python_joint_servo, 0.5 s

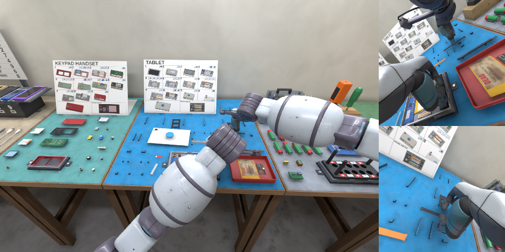R joints 107 40 -90 86 45 -60 69, 916 -190 15, 5 4 -100, 99 -16 4, 3, tips 24 41 133, 27 75 135, 9 54 93. L joints 62 3 -43 108 -8 -106 43, 702 -73 22, 3 8 -100, -99 -10 -4, 0, tips 25 -45 134, 27 -68 135, 9 -55 82. Torso joints 393. Base. Camera 237 3 555, 80 3 -60, 4 -100 0
right.servo_j([1.876, 0.698, -1.568, 1.494, 0.784, -1.040, 1.203])
right.gripper.move(0.003)
right.move_thumb(0.024, 0.041, 0.133)
right.move_index(0.027, 0.075, 0.135)
right.move_middle(0.009, 0.054, 0.093)
left.servo_j([1.087, 0.058, -0.743, 1.890, -0.135, -1.846, 0.746])
left.gripper.move(0.000)
left.move_thumb(0.025, -0.045, 0.134)
left.move_index(0.027, -0.068, 0.135)
left.move_middle(0.009, -0.055, 0.082)
torso.move(0.393)
base.move(0.000, 0.000, 0.000)

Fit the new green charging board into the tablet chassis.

left.servo_j([1.059, 0.063, -0.712, 1.909, -0.113, -1.810, 0.763])
left.gripper.move(0.001)
left.move_thumb(0.025, -0.048, 0.132)
left.move_index(0.028, -0.066, 0.134)
